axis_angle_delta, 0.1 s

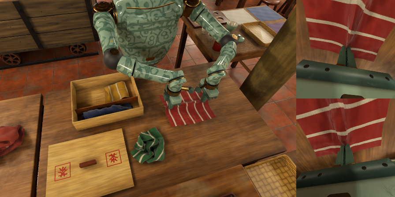R 529 1 37, 1 -1 -100, 100 0 1, 2. L 536 199 35, 0 0 -100, -100 0 0, 2. Base. Camera 1003 -285 813, -57 19 -80, 28 96 3

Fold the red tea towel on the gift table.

right position: 0.1 0.0 1.9; rotation: -0.94 0.30 -0.14 0.2; gripper: 0.4
left position: 0.1 0.0 1.9; rotation: 0.97 0.07 0.24 0.1; gripper: 0.4
base: 0.0 0.0 0.0
